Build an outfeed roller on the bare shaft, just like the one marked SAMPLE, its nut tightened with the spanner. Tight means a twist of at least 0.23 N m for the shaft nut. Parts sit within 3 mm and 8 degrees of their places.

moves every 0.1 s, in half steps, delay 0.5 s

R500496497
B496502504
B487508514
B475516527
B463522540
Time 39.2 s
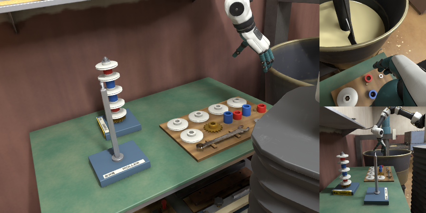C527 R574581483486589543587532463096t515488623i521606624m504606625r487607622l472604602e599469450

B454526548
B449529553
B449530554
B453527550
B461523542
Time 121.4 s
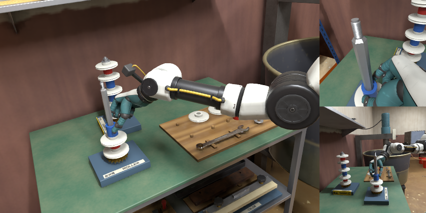C527 R454599419446577465446500584019t516523625i516569625m506545563r490543556l478542551e560564369

Rm500500505r500501504
Rr500500502l500500502
Rr500500502l500500502
hold
Rr500499501l500500502
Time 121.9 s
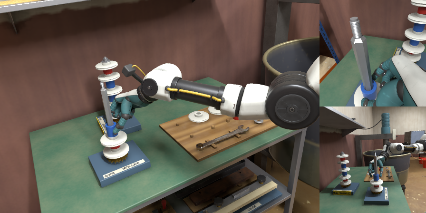C527 R454599419446577465446500584025t515519624i515574625m506543571r490541562l478540555e560564369

R510492503r500499501
R524484512l501500502
R541480524t500488500i500512500r500500501
R554478534500504500500t500476500i500524500
R566488540502512499500t500475500
R577502547502522499500i500516499
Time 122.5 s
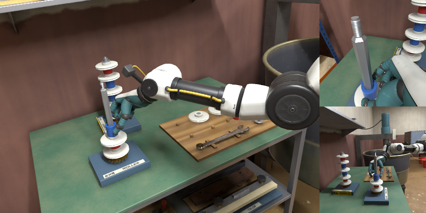C527 R454599419446577465446500584025t515519624i515574625m506543574r490541565l478540558e560564368

R585516551502532499500
R587524557500538500500
R586526555500540500500
R587528557499540498500
R588528555500540497500
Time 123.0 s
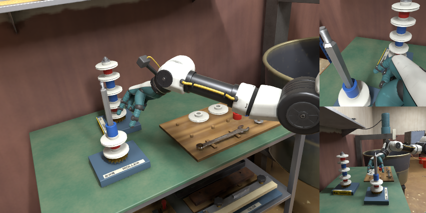C527 R465597426444577469450500587060t515496625i515597626m506543574r490541566l479539560e567569371

R587528557502542499500
R586528555502542499500
R586528555502542499500
R586528555500540497500
R586528555499540498500
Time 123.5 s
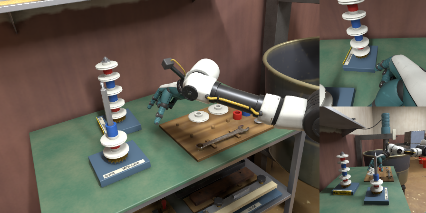C527 R486603441438577487480500598065t515493624i515602625m506543574r490541566l479539560e582577372

R586528555500540500500
R586528555502542499500
R582526553502540499500
R578524551499538498500
R564520544499530498500
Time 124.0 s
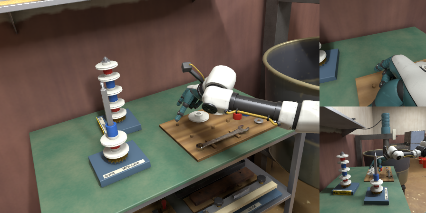C527 R509611457439578510517500599065t515493624i515602625m506543574r490541566l479539560e596581375

R546514530502522499500
R526506518502514499500
R512502506
hold
hold
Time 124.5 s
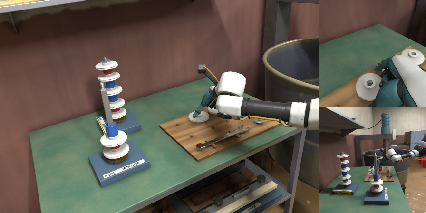C527 R527618470445579527544500590065t515493624i515602625m506543574r490541566l479539560e602580379

hold
R491508502
R484520505
R475534510
R474536512
R476534511
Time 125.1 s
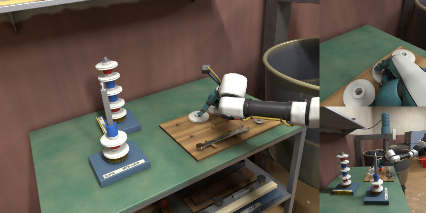C527 R532620473448579532552500586065t515493624i515602625m506543574r490541566l479539560e603580381

R481526508
R488514501
hold
hold
R502496499t500505500i500493500
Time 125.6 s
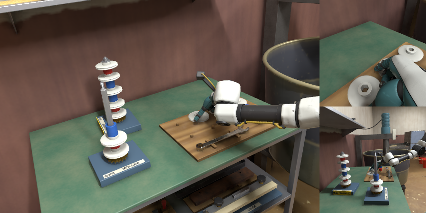C527 R527627476448579532552500586065t515493624i515602625m506543574r490541566l479539560e594577382

Rt500511500i500487500
Rt500511500i500488500
Rt499511500i500494500
Rt499501500
Rt500508501i501490501m500500498r500500498l500500499
Rt500514501i501483500m500500497r500500497l500500497
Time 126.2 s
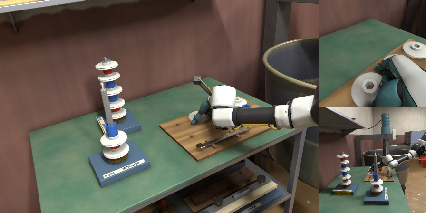C527 R525630477448579532552500586061t515495625i515597626m506543574r490541566l479539560e591576383

Rt500518501i501481500m500500497
Rt500519500m500500497r500500497
Ri501482499m500500497r500500497l501501498
Rm500500497l501501498
Rm500500497r500500497l501501498
Rm500500497l500500498
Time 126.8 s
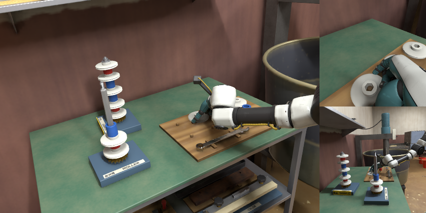C527 R525630477448579532552500586051t516500625i515589625m506543572r490540564l479539558e592576383

Rm500500497r500500497l500500498
hold
Rm500501497r500501498l500501498
R500486497
R500470497
R492448493500498500500m500501499r499501499l500501499
R483436485500492500500
R468424472500484500500
R455418459500474500500r500501499
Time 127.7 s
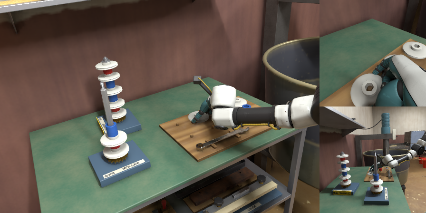C527 R525630477448579532552500586051t516501625i515589625m506544564r490541558l479541552e592576383

R444410450500468500500
R440408448500466500500
R438406449501466502500
R438408449500466500500
R437408448500466500500
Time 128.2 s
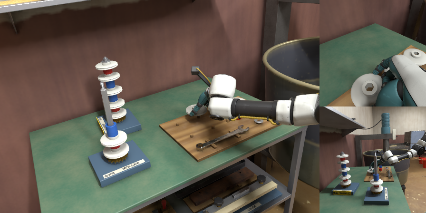C527 R521617473446579528546500589052t516501625i515589625m506545562r490542556l478542551e594578381

R437406448500466500500
R438408447500466500500
R438406447500466500500
R437408448500466500500
R434410445500466500500
